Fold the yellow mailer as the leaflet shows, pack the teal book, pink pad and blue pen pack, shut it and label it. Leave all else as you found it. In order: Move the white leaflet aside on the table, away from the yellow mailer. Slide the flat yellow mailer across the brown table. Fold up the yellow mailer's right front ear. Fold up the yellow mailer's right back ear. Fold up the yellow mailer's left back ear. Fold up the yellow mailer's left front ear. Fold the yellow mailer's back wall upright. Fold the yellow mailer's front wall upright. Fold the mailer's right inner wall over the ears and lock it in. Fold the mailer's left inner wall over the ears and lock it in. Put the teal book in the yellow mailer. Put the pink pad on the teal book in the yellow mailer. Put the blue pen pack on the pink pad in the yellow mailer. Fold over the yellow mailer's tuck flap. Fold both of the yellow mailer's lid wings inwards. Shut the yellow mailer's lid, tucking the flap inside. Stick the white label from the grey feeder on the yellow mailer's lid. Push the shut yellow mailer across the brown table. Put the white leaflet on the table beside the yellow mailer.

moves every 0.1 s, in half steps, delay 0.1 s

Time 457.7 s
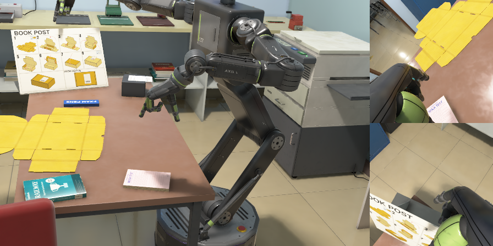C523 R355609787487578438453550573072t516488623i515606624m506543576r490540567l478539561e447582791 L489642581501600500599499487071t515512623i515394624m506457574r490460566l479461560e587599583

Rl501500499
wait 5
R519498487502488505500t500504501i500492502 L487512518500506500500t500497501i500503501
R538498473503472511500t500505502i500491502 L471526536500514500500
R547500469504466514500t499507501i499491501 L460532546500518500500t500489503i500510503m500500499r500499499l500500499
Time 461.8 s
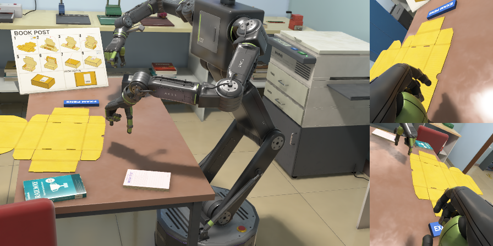C523 R438651728514597479465485407026t516518606i516575608m506544574r490540566l478539560e476590824 L453671621500600500579500438050t515498624i515408625m506456574r490460566l479461559e545623593

R549530466504464514500
R551532467504464514500
R552532465504464514500e473528475
R552530465503466515500
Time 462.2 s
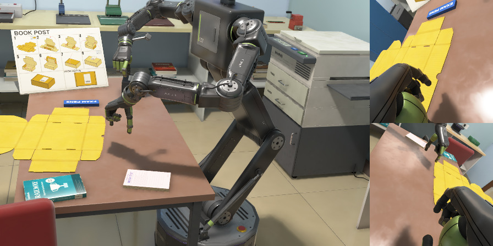C523 R448658721508598485492485401026t516518606i516575608m506544574r490540566l478539560e471597820 L453671621500600500579500438050t515498624i515408625m506456574r490460566l479461559e545623593

R546528466503468515500
R532518479502478508500
R514506492
hold
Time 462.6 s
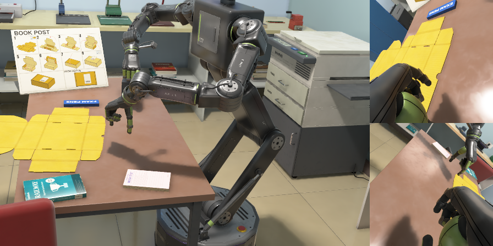C523 R457664714502599488516488402026t516518606i516575608m506544574r490540566l478539560e466602815 L453671621500600500579500438050t515498624i515408625m506456574r490460566l479461559e545623593

hold
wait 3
R500498500 L503498499
hold
L503498499
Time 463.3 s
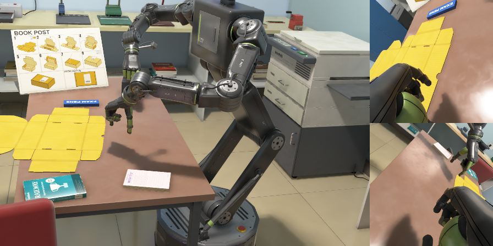C523 R457664714502599488516488402026t516518606i516575608m506544574r490540566l478539560e466602815 L453671621500600500579500438051t515498624i515408625m506456574r490460566l479461559e545623593

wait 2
B500502498
B501509490
B503520477
B505532465
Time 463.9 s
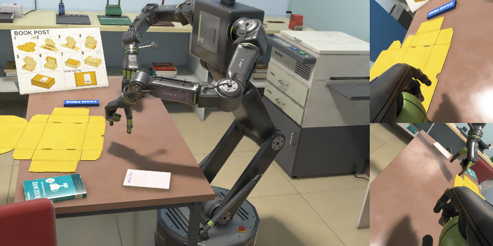C523 R457665715502599488515488402026t516518606i516575608m506544574r490540566l478539560e468602814 L452671621500600500578500437051t515498624i515408625m506456574r490460566l479461559e544623592

B507542454
B508550445
B510556438
B511560433
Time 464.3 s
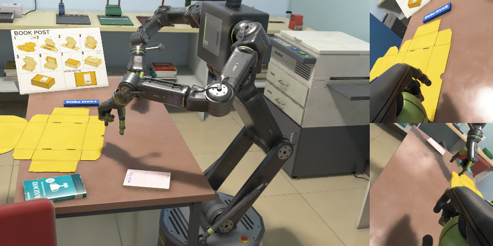C523 R463664710501599488502488401026t516518606i516575608m506544574r490540566l478539560e486603808 L446671618500600500569500428051t515498624i515408625m506456574r490460566l479461559e534623578

B512562431
B512562431
B511559434
B510554439
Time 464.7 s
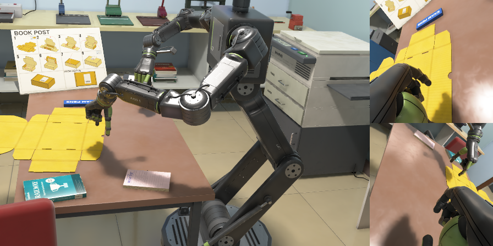C523 R472664702498599488482488402026t516518606i516575608m506544574r490540566l478539560e514602794 L436671615500600500553500415051t515498624i515408625m506456574r490460566l479461559e513623559

B508548446
B507540455
B505531466
B503520478
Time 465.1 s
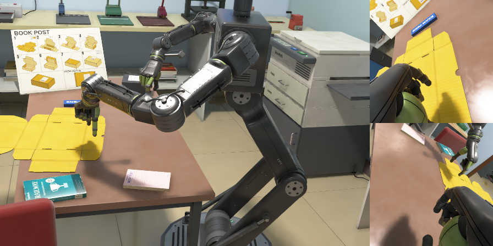C523 R477664695496599489466488407026t516518606i516575608m506544574r490540566l478539560e534602778 L428671615500600500538500408051t515498624i515408625m506456574r490460566l479461559e494623547

B501508490
hold
hold
hold
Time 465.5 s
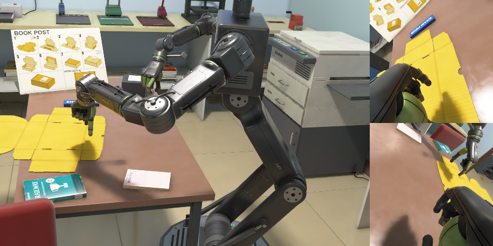C523 R478664693496599489462488408026t516518606i516575608m506544574r490540566l478539560e539602774 L425671615500600500534500406051t515498624i515408625m506456574r490460566l479461559e489623545

hold
hold
E500506
E500526
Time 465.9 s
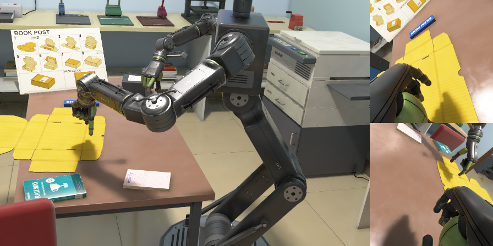C523 R478664694496599489462488408026t516518606i516575608m506544574r490540566l478539560e538602774 L425671616500600500535500406051t515498624i515408625m506456574r490460566l479461559e490623545

E500549
E500560
E500549
hold
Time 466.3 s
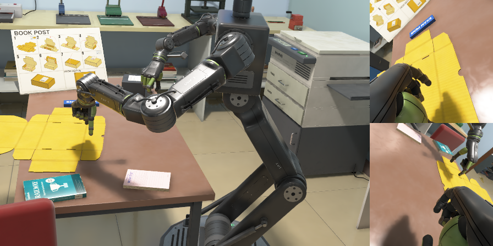C523 R478664694496599489462488408026t516518606i516575608m506544574r490540566l478539560e538602774 L425671616500600500535500406051t515498624i515408625m506456574r490460566l479461559e490623544

hold
hold
hold
hold
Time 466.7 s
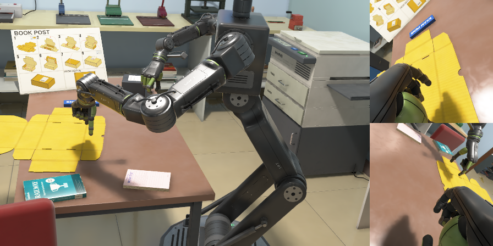C523 R478664694496599489462488408026t516518606i516575608m506544574r490540566l478539560e538602774 L425671616500600500535500406051t515498624i515408625m506456574r490460566l479461559e490623544

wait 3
Re506516498
Re510528496
Re512534494
Re512532494
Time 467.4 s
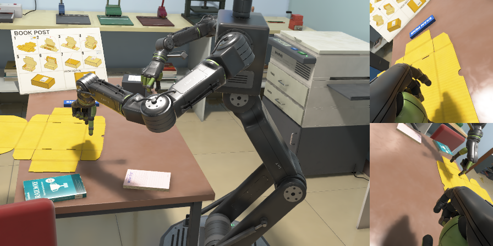C523 R478664694496599488462488408026t516518606i516575608m506544574r490540566l478539560e540605774 L425671616500600500535500406051t515498624i515408625m506456574r490460566l479461559e490623545

Re510532492
Re512534492
Re512538488
Re513542485
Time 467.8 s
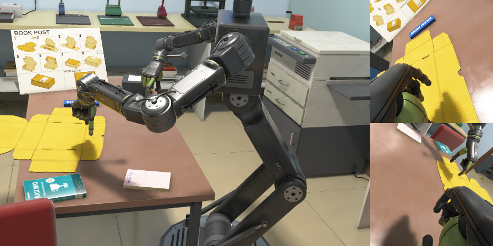C523 R478664694496599488462488408026t516518606i516575608m506544574r490540566l478539560e542612772 L425671616500600500535500406051t515498624i515408625m506456574r490460566l479461559e490623545

Re513548481
Re513554477
R502498498e513556473
Re509546476
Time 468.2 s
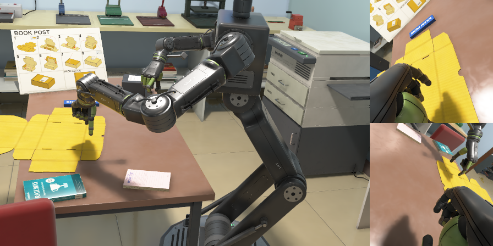C523 R478664694496599488462488408026t516518606i516575608m506544574r490540566l478539560e546622769 L425671616500600500535500406051t515498624i515408625m506456574r490460566l479461559e490623545

hold
hold
L502502500
L504520498
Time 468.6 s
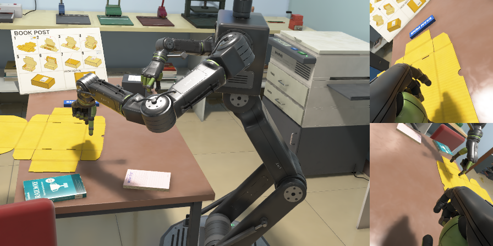C523 R478664694496599488462488408026t516518606i516575608m506544574r490540566l478539560e547628766 L425671616500600500535500406051t515498624i515408625m506456574r490460566l479461559e490623545

R502498500 L506540496
L506548496
L504546496
L502540496
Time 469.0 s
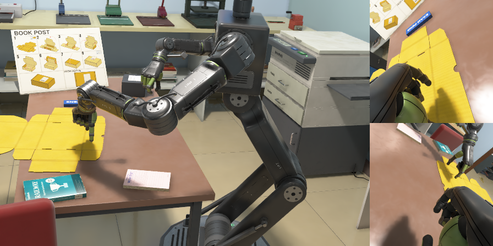C523 R478664694496599488462488408026t516518606i516575608m506544574r490540566l478539560e547627766 L426678615500600500535500406051t515498624i515408625m506456574r490460566l479461559e491626545

L502532498
L502526500
L502520500
L502510498
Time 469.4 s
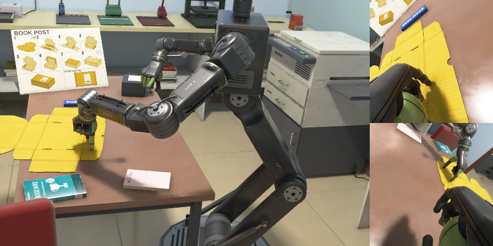C523 R478664694496599488462488408026t516518606i516575608m506544574r490540566l478539560e547627766 L426686615500600500535500406051t515498624i515408625m506456574r490460566l479461559e492629547

Lt499499500
Li499499500
hold
hold
L508508498t499498500
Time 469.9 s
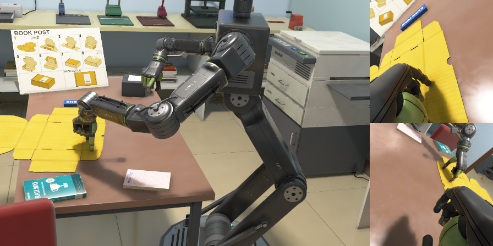C523 R478664694496599488462488408026t516518606i516575608m506544574r490540566l478539560e547627766 L426687615500600500534500406051t515499624i515409626m506456574r490460566l479461559e492629547

L514508497
L528508499i500498500
L544508502500502500500
L556508502t504499501i501500500
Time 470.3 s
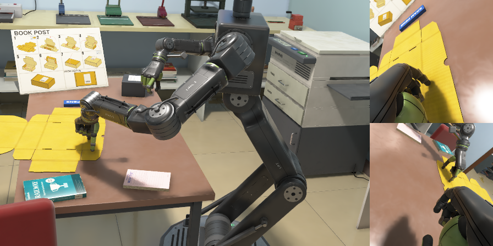C523 R478664694496599488462488408026t516518606i516575608m506544574r490540566l478539560e547627766 L430687616499600500534500406051t510498624i514406625m506456574r490460566l479461559e494630545

L558508502500502498500t506499501i501501500
L558508502i501502500
L556508502502502498500t506500500
L556508502500502498500t501497500i502506501
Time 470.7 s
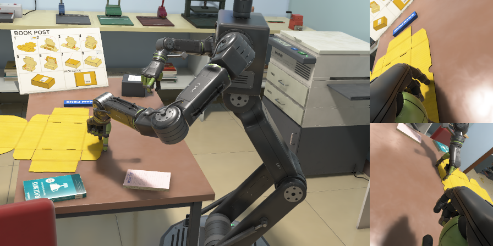C523 R478664694496599488462488408026t516518606i516575608m506544574r490540566l478539560e547627766 L440687616499600500533501406051t516497625i514405625m506456574r490460566l479461559e498630541

L554506502t499501500i502504501
L538506500498502498500i502504501
Li502504501
Li502505501
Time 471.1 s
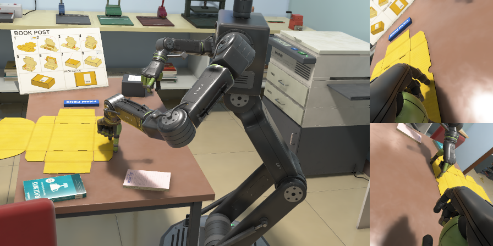C523 R478664694496599488462488408026t516518606i516575608m506544574r490540566l478539560e547627766 L448687617499600501533502405051t516498625i514406625m506456574r490460566l479461559e503630537

hold
L506502498
L502486500i503505501
L490468504t500502500i503503501e480484505
L461468518i501499500
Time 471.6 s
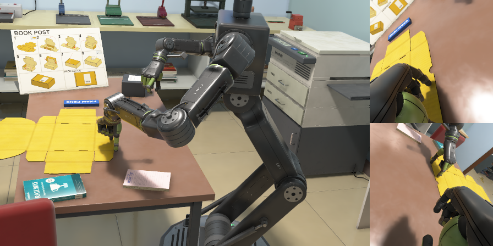C523 R478664694496599488462488408026t516518606i516575608m506544574r490540566l478539560e547627766 L447685617500600501532501405050t515498625i516410626m506456574r490460566l479461559e503630536

L433482531t500504500i499494500
L418494541
L412496544t500504500i499495500
L416500541
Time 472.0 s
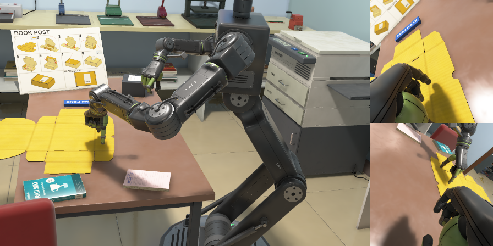C523 R478664694496599489462488408026t516518606i516575608m506544574r490540566l478539560e547627766 L433682624500600500532500405057t515502625i516404626m506456574r490460566l479461559e493629546

L425504535
L455516520
L484524507
L500528498
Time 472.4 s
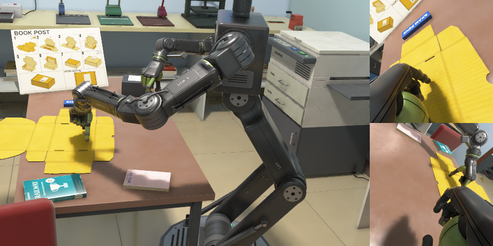C523 R478664694496599488462488408026t516518606i516575608m506544574r490540566l478539560e547627766 L419685631500600500532500405060t515505625i515402626m506456574r490460566l479461559e484629561

L504524496
L518518499500502500500t500499500
L532518501t500491501i500507501m500500499r500500499l500500499
L540518502500504498500t503484502i501514502m500500497r500500497l500500497
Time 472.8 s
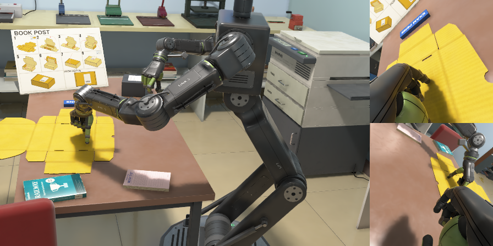C523 R478664694496599488462488408026t516518606i516575608m506544574r490540566l478539560e547627766 L421687631499600500531500405061t511506624i514402626m506456574r490460566l479461559e484630562

L544518502500504498500t505481502i502518502l501500497
L548518502500504498500t506484502i502515502m500500497r500500497
L550520502500504496500t506491501i502508501m500500497r500500497l501499498
L548522504500506496500t507498501i502501500m500500497l501499498e515508483
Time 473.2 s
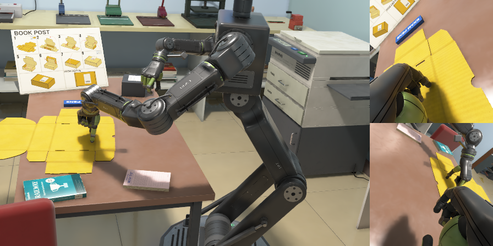C523 R478664694496599488462488408026t516518606i516575608m506544574r490540566l478539560e547627766 L427686633498600500529501404045t508495625i514412627m506456571r490460562l479461556e487632558

L546522504t507503501i502497500m500500497r500500497l500500498
L536522501t507505500i502495499m500500497r500499498l500500498
Lt507506500i501495499l500499499
Lt508506500i501495499m500500501r499499501l500499501
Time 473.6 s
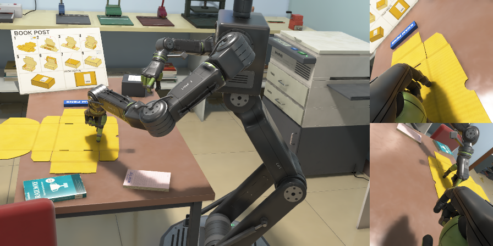C523 R478664694496599488462488408026t516518606i516575608m506544574r490540566l478539560e547627766 L432686634498600500527501404046t506495625i514410626m506456567r490459559l479460553e489632555

Lt509507500m500500502l500500502
R494498496502502500500t499495503i499506504 L512516494500500496500t509507500i501495500m500500503r500500503l500501503
R458498492502512498500t499494505i499507506 L510494490m500500503
R419500485504522496500t499496503i499504503 L505472484500498498500t509506500r500500502
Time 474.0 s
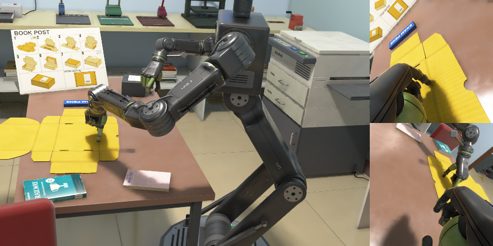C523 R477665694496599489461489409030t516516608i516579610m506544574r490540566l478539560e546628766 L433686634499600500526500403052t508498624i515405626m506456569r490459562l478460556e488632555

R407504482504528496500t500495507i500505506 L483464473502492506500t503503500m500500502r500500502l500500501
R413508483504530496500t500495507i500505507 L466476459502488510500t501501500i500499500m500500504r500501504l500501503
R419512485506530496500t500495508i500505507 L462488451502488512500t501495501i500503501m500500503r500501502
R421514487506530496500i500502504 L460492446500488512500t500499500i500501500m500500502r500500502
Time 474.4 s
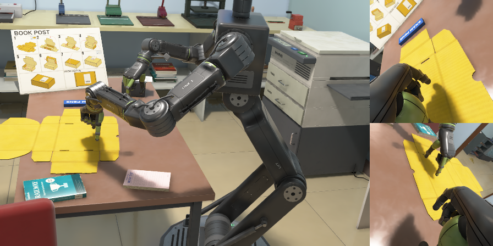C523 R457666690498600492443493418041t515509617i515586619m506544574r490540566l478539560e533636757 L428682627495600500531502405057t515502625i515403626m506457573r490460565l478461558e489630551

R421514487504530496500t500497506i500503505 L456494446501488514500t500493501i500507501r500499500l501500500
R421514487504530498500t500496504i500503504 L456496446501486514500t500502499i500500499r500500501l501500500
R419514487506530498500t501497503i500503503 L456496446500486512500t500493501i500505501m500500499r500500499
R420514489506528496500t502496501i500503501 L456494446500488512500t500503499i500498499m500500501r500500501
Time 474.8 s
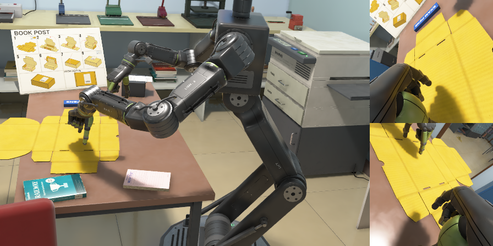C523 R440670688501600496426498433048t515504623i515591625m506544574r490540566l478539560e520640747 L418681616485599500540506409051t515499625i515408626m506457574r490460566l479461559e492629547

R420514489504528496500t502496501 L456494448501488514500t500495500i500504500m500500499r500500499
R421514487504530498500t500494500i500504500 L456496448501486514500t500503499i500498499m500500501r500500501
R421514487506530498500t498496500 L456496448501486514500t500493500i500505500m500500499r500500499
R421514489506530496500t498496500i500503500 L458496450501488514500t500502499i500497499m500500501r500500501
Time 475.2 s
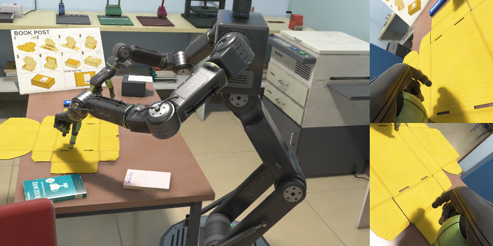C523 R422673685504600499413503450055t517499624i515595625m506544574r490540566l478539560e507640736 L408680604476597498548510413049t515497625i515409626m506457574r490460566l479461559e493628544

R418514489504530496500t499497500i500502500 L456494450501488514500t500503499i500498499
R418514489504530498500t500496500i501504500 L458494450498488512500t500504500
R420514489504530498500i500503500 L456494450500486512500
R424516491504528498500t500498500i500503500 L458498452500486512500e492496504
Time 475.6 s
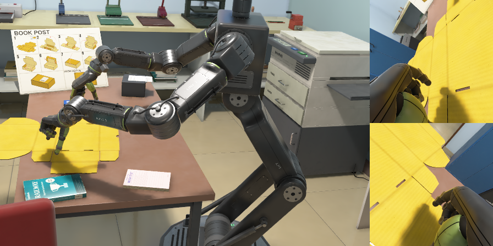C523 R405677683508600501405508470062t515494624i515599625m506544574r490540566l478539560e495636722 L398680593468595496554515417051t515498624i515408625m506457574r490460567l479461559e493628544

R442524494504522498500t500499500i500501500 L468510463500490510500i500501500
R464530497504514500500 L481518475498494508500
R486530499 L496524492
R500526500500502502500 L502524500
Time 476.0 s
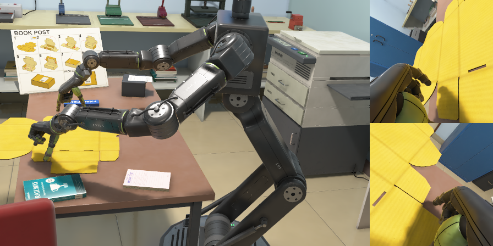C523 R393683681511599502402511484065t515493624i515601625m506544574r490540566l478539560e485628708 L391683586462592494559519421050t515498625i515408625m506457574r490460567l479461559e492628545

R506516504 L504514504
hold
hold
hold
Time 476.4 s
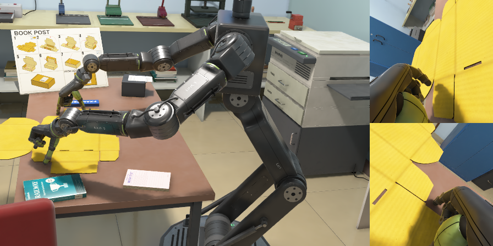C523 R394686681510599502402510485065t515493624i515601625m506544574r490540566l478539560e485629707 L391685586462592493559519421051t514499624i515409625m506457574r490460567l479461559e492629546

hold
Lt502499500
R502498502
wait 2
R510502498 L508504506
R514506493 L510504510
R512506496 L510504510t503498500
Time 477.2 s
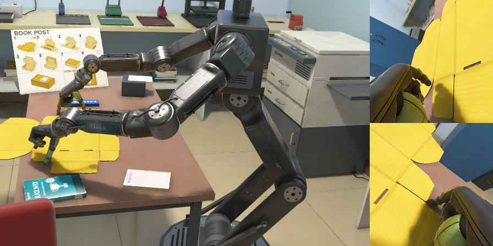C523 R394686681510600502402510484065t515493624i514602625m506544574r490540566l478539560e486629707 L391685586462592493559518421051t513499624i515409625m506457574r490460567l479461559e492629546

Ri501498501 L508502508502500500500t505499500
R506504502 L506502504
Ri501497501 Lt506499500
R508504502t500501500i501496501 L506504504
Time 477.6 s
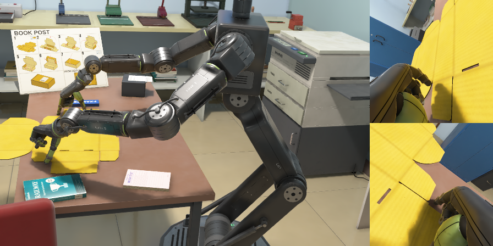C523 R395686680509600502402509485066t515493624i514603624m506544574r490540566l478539560e486630708 L392685587462592494559519421050t513498624i515409625m506457574r490460567l479461559e493629546

R520504505500494496500t500507502i501494502m500500499r500500499l501500499 L516504509502502498500
R534504509500488496500t500516502i501485504m500500497r500500497l501500497 L529502515504506496500t506499501
R547504514500484496500t501526501i502474504 L535502517504510494500
R553506518502482496500t501524499i502472503m500500497r500500497l501500497 L535502517504512494500t507501501
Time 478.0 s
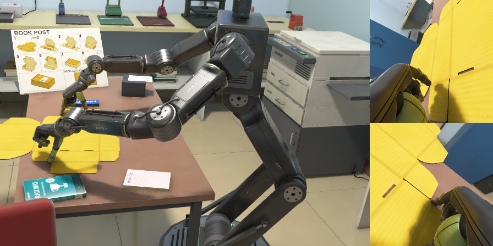C523 R399686681509600502403509479052t515504626i514598626m506544572r490540564l479539558e489633711 L395685588463593496557519420048t514496624i515409625m506457574r490460567l479461559e494630545

R555508520502482494500t501519498i502474501m500500497r500500497l501500497 L537504517504514494500
R557512522502480492500t500511498i501481498m500500497r500500497 L537504517506514492500t506502500
R557512522502480492500t500504499i501488498m500500497r500500497l500500498 L535504515506514492500
R557512522502482492500t500498499i501497498m500500497r500501497l500500498 L535504515504514492500t506502500
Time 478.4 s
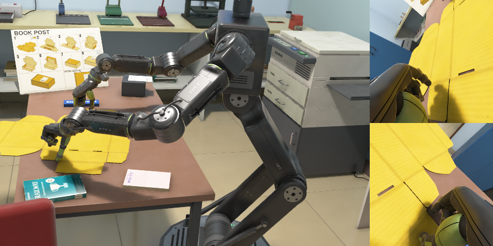C523 R409685684509600504407510466016t516527624i516573627m506544569r490540561l479539555e496638720 L401685591467594501550519415049t515497625i515409625m506457574r490460567l479461559e496630543

R555510522502482492500t499476500i499520498m500500503r500500502l499501504 L537504515504514492500t506502500
R555510522502482494500t499477500i499518496m500500507r500500507l500500506 L537504515506514494500t506503500
R557512522502482494500t499485497i499509497 L537504517506516494500t505503500
R553510518502482494500t500501500i501494501m500500502r500500503l501500501 L535506515504514492500
